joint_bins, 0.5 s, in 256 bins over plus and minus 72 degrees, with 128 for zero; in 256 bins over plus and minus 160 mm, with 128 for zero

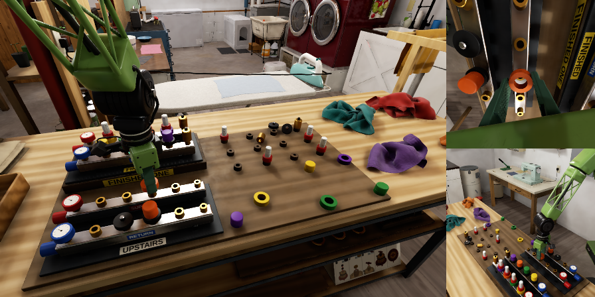R joints -18 21 127 1 32 58, 605 177 952, -1 0 -100, 65 76 0, 40. Torso joints 552. Base. Camera 272 -136 1367, 76 27 -59, 33 -94 0

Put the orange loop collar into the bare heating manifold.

128 129 128 128 127 128 86 128 128 128 128
